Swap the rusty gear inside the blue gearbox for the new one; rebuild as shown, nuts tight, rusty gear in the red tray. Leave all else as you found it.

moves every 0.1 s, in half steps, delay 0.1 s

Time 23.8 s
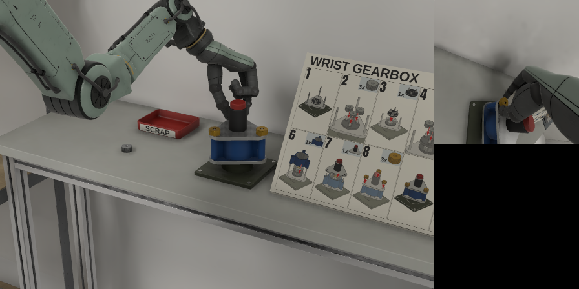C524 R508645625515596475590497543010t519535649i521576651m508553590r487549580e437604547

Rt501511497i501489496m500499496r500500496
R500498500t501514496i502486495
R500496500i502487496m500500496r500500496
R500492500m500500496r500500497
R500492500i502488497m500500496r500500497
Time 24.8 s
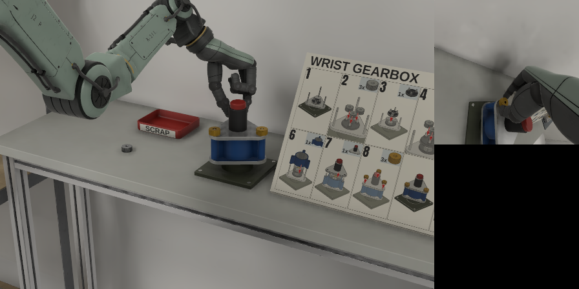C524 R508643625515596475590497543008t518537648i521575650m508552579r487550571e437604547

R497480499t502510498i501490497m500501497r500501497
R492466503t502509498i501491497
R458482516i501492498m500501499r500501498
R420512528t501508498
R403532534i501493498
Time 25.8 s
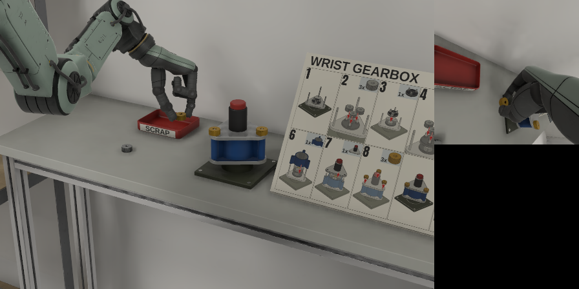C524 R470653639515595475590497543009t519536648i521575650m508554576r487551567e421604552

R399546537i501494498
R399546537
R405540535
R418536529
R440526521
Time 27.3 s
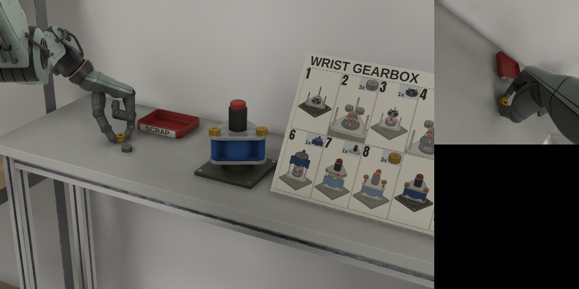C524 R439670650515596475590497543009t519536648i521576650m508554576r487551567e407593564

Rt501500500i500501500
Rt500499500
Rt500499500i500501500
Rt500498500
Rt501497500i500502500
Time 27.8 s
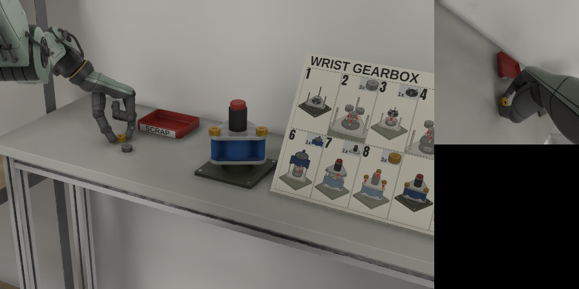C524 R439670650515596475590497543011t518535648i521578650m508554576r487551567e407593564

Rt501496500
hold
R502502499500498500500
R502498499
R504476495
R510452493500502500500m500499503r500499502
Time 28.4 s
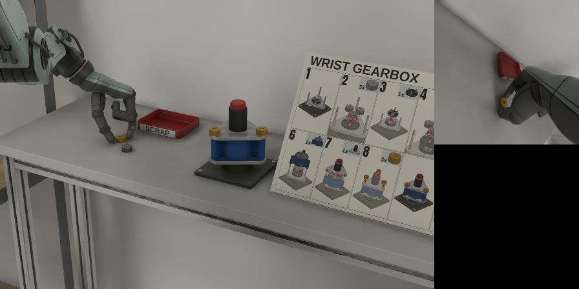C524 R439668650515596475590497543015t519532648i521579650m508554576r487551567e408595563

R529450478504508502500i499501500m500499507r500498506
R548458460508516504500m500498509r500499508
R562464449511522505500m500500507r500499507
R575462442514526503500i500501500m499501505r500499506
R582460435515530504500m499501504r500499505
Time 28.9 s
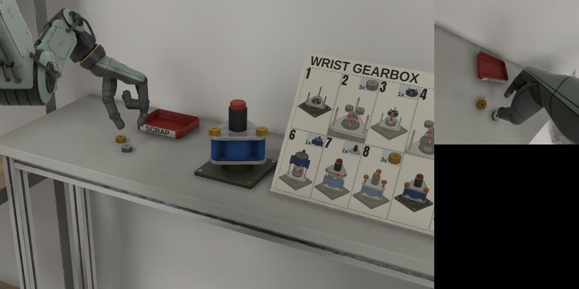C524 R450657641509598481595497531015t519532648i520580650m508552585r487549575e414605551

R583460434515530504500
R583462434516528502500m500500502
R582462432514528500500m500500502
R582462432514530500500
R583462434514530500500
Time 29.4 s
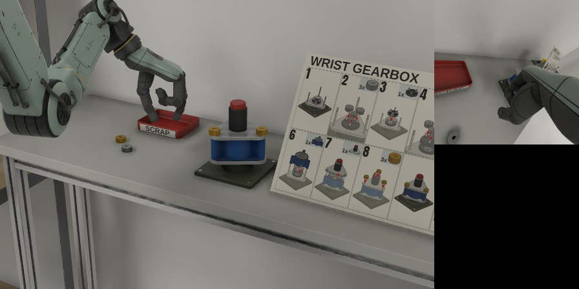C524 R475645621503600497600497501016t519532648i520582650m508552589r487549580e422612539

R581464434515532497500
R579468435517534496500
R570482443515530497500
R553506457508516497500
R531524474
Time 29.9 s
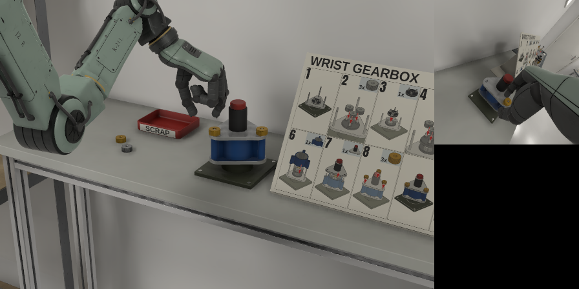C524 R495639606505599510597498475016t519532648i520582650m508552590r487549580e428615531

R512536489
R502532499
R500514500
R500502500
hold
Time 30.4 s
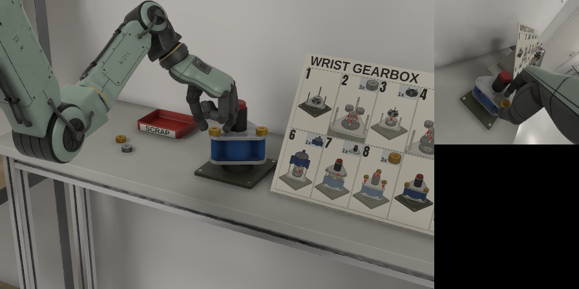C524 R496645604506599509597497475016t519532648i520582650m508552590r487549580e428616528

hold
R512500497
R522500493
R514500488
R502500482t500503500
R500500476t499506500
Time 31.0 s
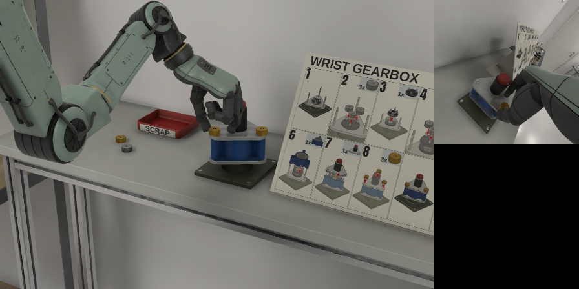C524 R498645602505599510597497475022t522526649i520582650m508552590r487549580e428616527

R507502474
R515502480t497509499
R518500483t498511498
R502500484t500512498
R481500486t503511498
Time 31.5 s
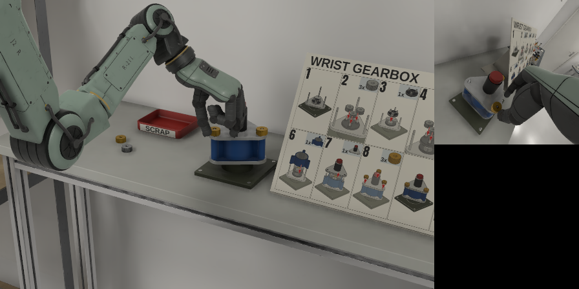C524 R500645597505599510597497475016t517532648i520582650m508552590r487549580e428618523

R454500497
R442500510t502498500
R455500523t501495501
R477502530t500494501
R500502522
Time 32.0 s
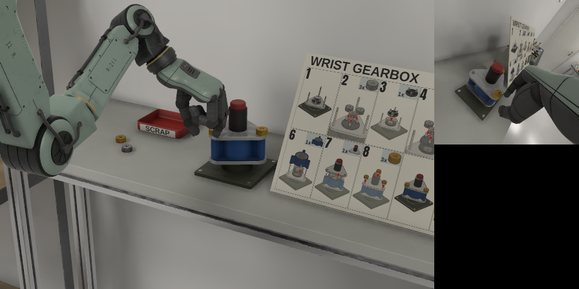C524 R489645599506599510597496475014t520534648i520582650m508552590r487549580e424619524

R515500512
R520500515i500497500
R517502522i500496500
R510502525i501495499
R507500522i501493499
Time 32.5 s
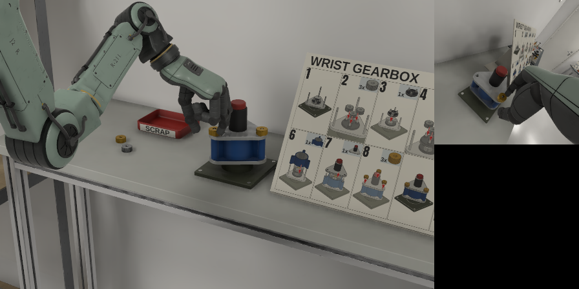C524 R493645603506599509597497474019t519531648i519586651m508552590r487549580e426617527

R524500508i501491498
R542500494i501491498
R529500485i500497499
R507498481i499502501
R502500474t499505500
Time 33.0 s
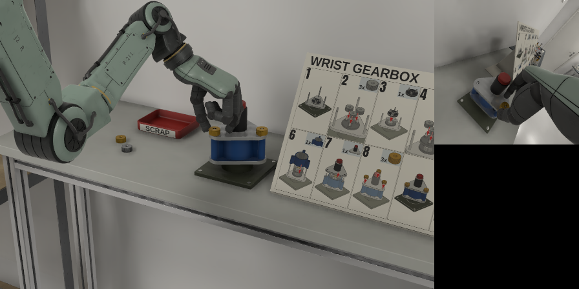C524 R499645603505599510597497475019t521527649i521578649m508552590r487549580e428616527

R507500474t498506499
R516500477t498508499i500501500
R519502482t499510499
R502500484t501511498
R479500487t503511498
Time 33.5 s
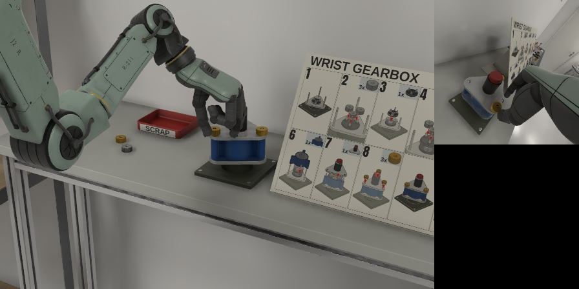C524 R501645597505599509597497475019t517529649i520581650m508552590r487549580e428618523

R456500499
R443500512t501498500
R455500523t501495501
R476500528t500495501
R499502520t500497501
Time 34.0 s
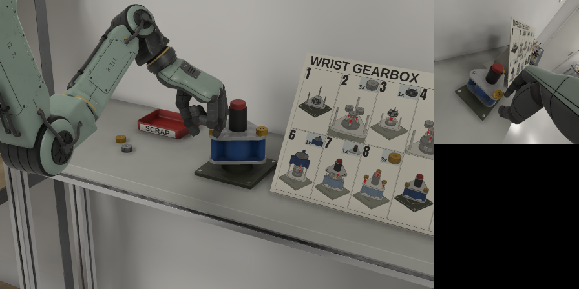C524 R489645600506599509597496474016t520533648i520583650m508552590r487549580e424618524

R515500512
R520500515i501496499
R517502522
R510500525i501494499
R507500522i501492499
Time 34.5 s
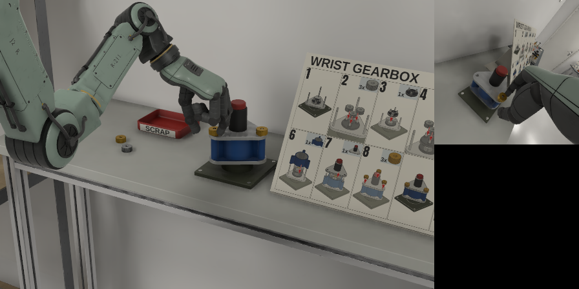C524 R493645603506599509597497474019t519531649i519586650m508553590r487549580e426617527

R526500509i501491499
R542500494i501490499
R528498484i500496500
R505498479i500502500
R503500476
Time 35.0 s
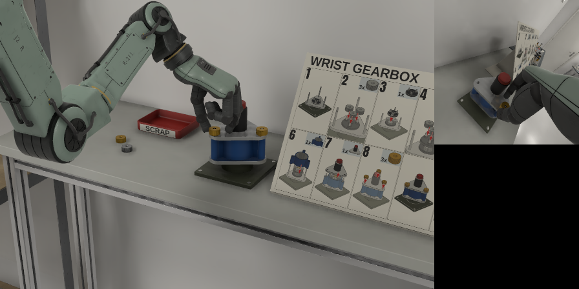C524 R499645603505599510597497475019t521527650i521577650m508552590r487549580e428617527

R508500476t497506499i499503500
R516500477t497508498
R519500482t498510498
R503500483t500511498i500501500
R481500486t503510498
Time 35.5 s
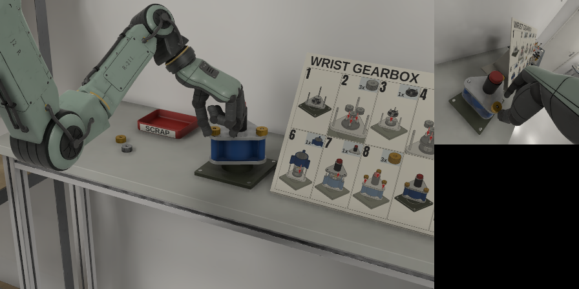C524 R501645597505599509597497475019t516529649i520580650m508553590r487549580e428618523

R468500495t503506499
R469500504t502498501
R482500505t501496501
Rt500495501
hold
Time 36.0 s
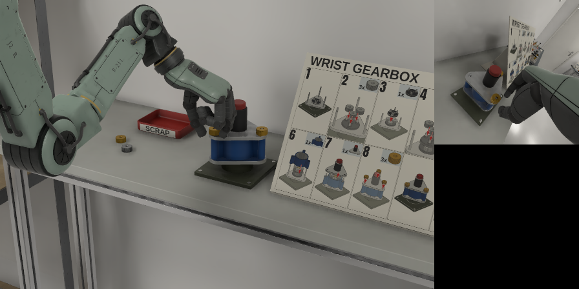C524 R495645597506599510597497475015t519533648i520581650m508553590r487549580e425619522

hold
R485500503
R471500507
R473500518
R482500527
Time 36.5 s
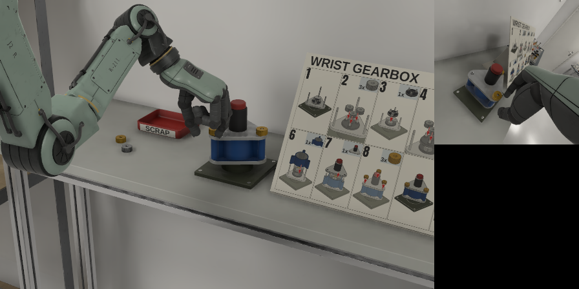C524 R491645598506599509597497475016t519531648i520581650m508553590r487549580e424619523

R499500520
R513500513
R520500515
R519500521i500496500
R510500525
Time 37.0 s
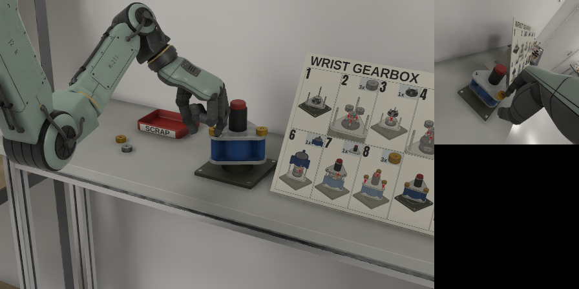C524 R493645602506599509597497474019t519531648i519586651m508553590r487549580e426617526

R506500523i501493499
R524500508i501491498
R542500494i501490498
R530498484i500496499
R508498480i500502500
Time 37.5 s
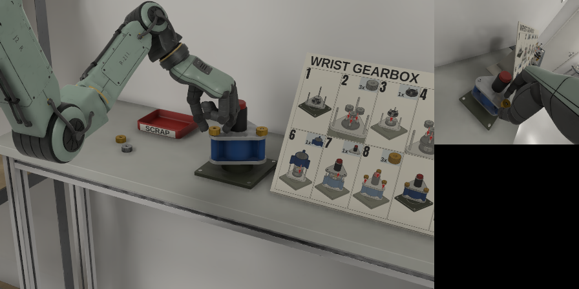C524 R499645603505599509597497475019t520527649i521577649m508552590r487549580e429616528

R500500476t499505500i499503501
R507500474t498507499
R516500477t498508499
R519500482t498510498i500501500
R502500484t501511498
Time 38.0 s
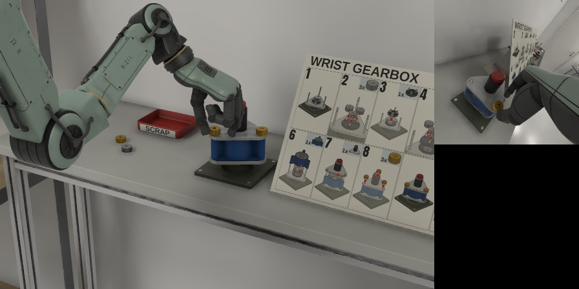C524 R500645598505599509597497475021t516527649i520581650m508552590r487549580e428618524

R479500487t503511498
R456500499
R443500512t501498501
R455500523t501495501
R476500528t500495501
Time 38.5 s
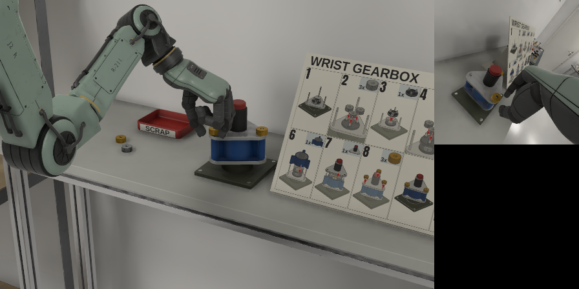C524 R491645598506599510597497475012t519535648i520581650m508553590r487549580e424619523

R499502520
R515500512
R520500515i501496499
R517502522
R510502525i501494499
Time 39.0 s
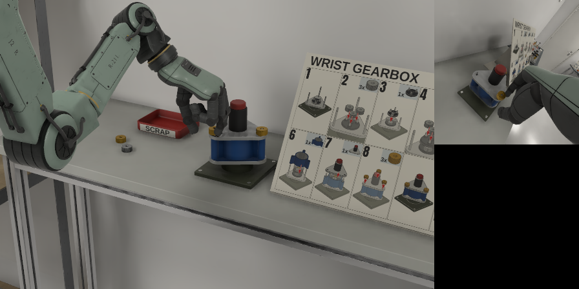C524 R493645602506599509597497474018t519532648i519586650m508553590r487549580e426617526

R507500522i501493499
R524498508i501491499
R542500494i501491499
R529500485i500496500
R508498480i500502500
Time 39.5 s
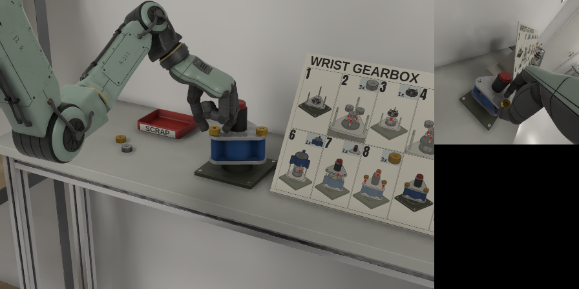C524 R499645604505599509597497475018t520528649i521578649m508552590r487549580e429616528

R502500474
R507500474t498506499
R516500477t497508499
R519500482t498510499i499501501
R503500483t500511499
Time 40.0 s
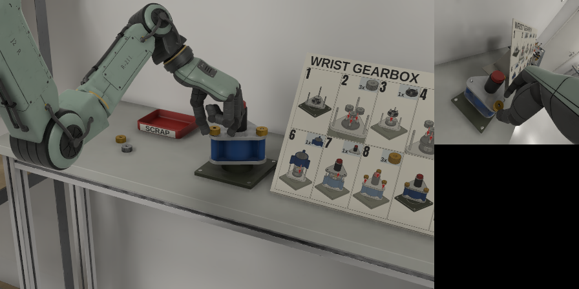C524 R500645598505599509597497475020t516527649i521580650m508552590r487549580e428618524

R479500487t503510498
R453500498t503505499
R443500512t502498500
R455500523t501495501
R476502528
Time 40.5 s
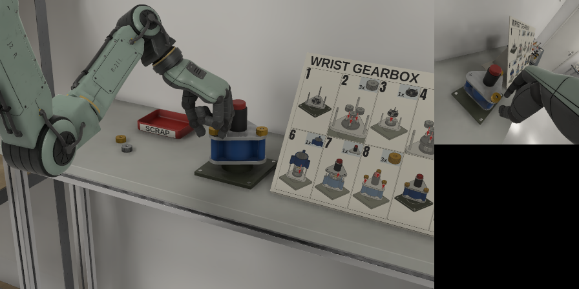C524 R490645599506599510597496475014t520534648i520581651m508552590r487549580e424619523

R499502520
R515500512
R520500515i501497499
R517500522
R511500527i501495498
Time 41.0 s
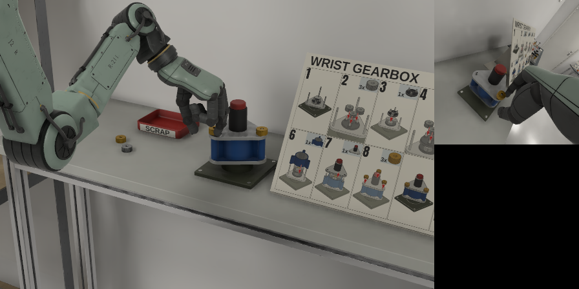C524 R492645601506599509596497474018t520532649i519585651m508553590r487549580e426617526

R508500523i501493498
R524500508i501491498
R542500494i501491499
R529498483i500497500
R507498478i500502501
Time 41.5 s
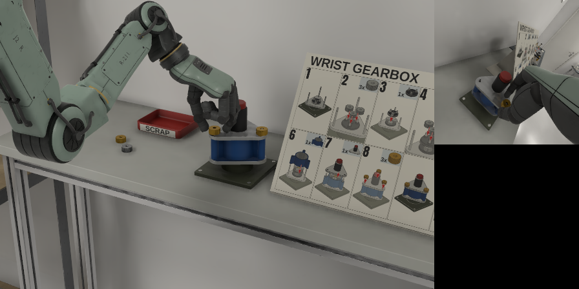C524 R499645604505599509597497475018t520528649i521578649m508552590r487549580e429616528

R502500477
R504500473t497506499
R503500469t496508498i499501500
R496500469t497509498
R481502486t499508499
